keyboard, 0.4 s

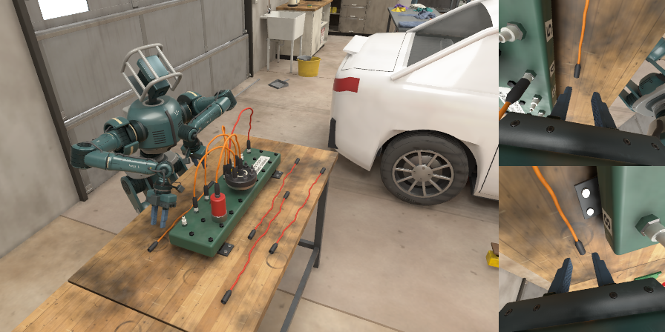R -367 899 1049, -17 89 -42, 87 -6 -49, 36. L -238 842 1378, 13 93 35, -89 -4 45, 36. Base. Camera 990, -1 53 85, 100 2 0

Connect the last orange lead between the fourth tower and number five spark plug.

R> a8 f16 s11 k4 q3 j5 L> d13 f62 w9 i8 q3 l5
